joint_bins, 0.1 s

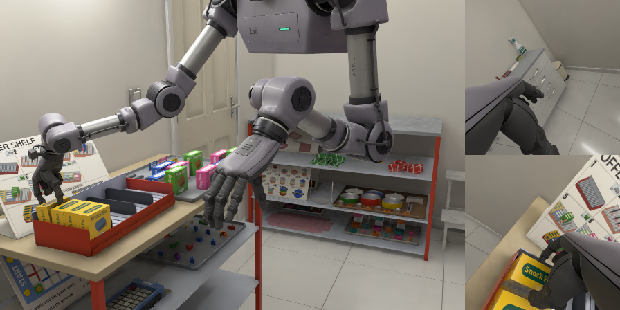R joints 32 9 47 -12 -73 63, 556 -405 120, -18 25 -95, 38 -87 -30, 31, tips 14 15 124, 23 76 125, 5 45 63, -12 43 56, -28 40 51. L joints -14 3 133 2 -82 2, 380 280 268, 0 0 -100, -100 0 0, 96, tips 15 12 123, 26 -105 124, 5 -106 125, -16 -106 122, -40 -102 103. Torso joints 737. Base. Camera 800 885 558, -54 -80 -25, -83 56 -1

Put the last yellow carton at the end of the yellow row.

128 128 130 128 126 128 102 128 128 128 128 129 129 128 128 128 128 128 128 128 128 128 128 128 128 128 128 128 255 128 128 128 128 128 128 128 128 128 128 128 128 128 128 128 128 128 128 128
